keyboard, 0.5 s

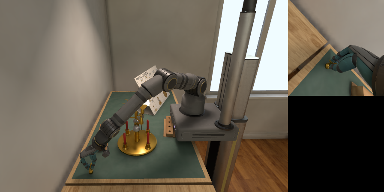R -247 574 546, 0 100 0, -100 0 -2, 2, tips 13 29 105, 21 44 106, 6 44 106. Base. Camera 1414, -1 40 92, 100 1 0

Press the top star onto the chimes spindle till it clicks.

> d1 r21 x2 thumb 4 34 -21 index -6 -18 -9 middle -2 -16 -11
